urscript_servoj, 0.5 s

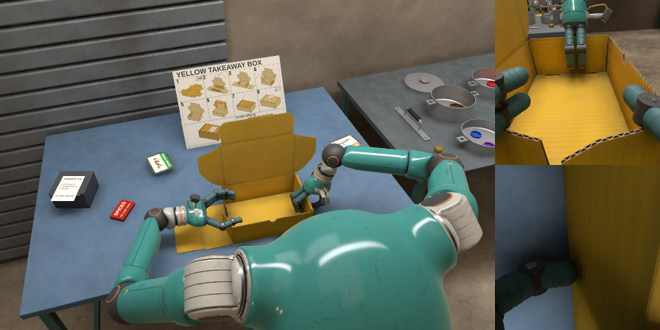R joints 63 54 -58 104 77 -70 -30, 451 -117 12, 2 33 -94, 4 94 33, 8, tips 0 -9 125, 12 16 130, -12 16 130. L joints 36 44 -27 79 137 -71 -12, 456 115 93, -4 -100 -6, -99 5 -10, 76, tips 0 46 146, 12 -47 147, -12 -47 147. Torso joints 458. Base. Camera -356 267 1029, 71 -18 -68, -27 -96 -3
servoj([1.0927, 0.9356, -1.0085, 1.8069, 1.3521, -1.2163, -0.5289]) # right
rq_move(240) # right
set_thumb([0.000, -0.009, 0.125]) # right
set_index([0.012, 0.016, 0.130]) # right
set_middle([-0.012, 0.016, 0.130]) # right
servoj([0.6358, 0.7715, -0.4682, 1.3841, 2.3980, -1.2320, -0.2026]) # left
rq_move(102) # left
set_thumb([0.000, 0.046, 0.146]) # left
set_index([0.012, -0.047, 0.147]) # left
set_middle([-0.012, -0.047, 0.147]) # left
set_torso([0.458])
set_base([0.000, 0.000, 0.0000])

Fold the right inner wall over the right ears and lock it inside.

servoj([0.9954, 0.9712, -0.9569, 1.7668, 1.4711, -1.0544, -0.7010]) # right
rq_move(255) # right
set_thumb([0.000, -0.001, 0.121]) # right
set_index([0.012, 0.007, 0.125]) # right
set_middle([-0.012, 0.006, 0.125]) # right
servoj([0.6350, 0.7555, -0.4690, 1.3543, 2.3911, -1.2463, -0.2375]) # left
rq_move(98) # left
set_thumb([0.000, 0.047, 0.145]) # left
set_index([0.012, -0.046, 0.147]) # left
set_torso([0.457])
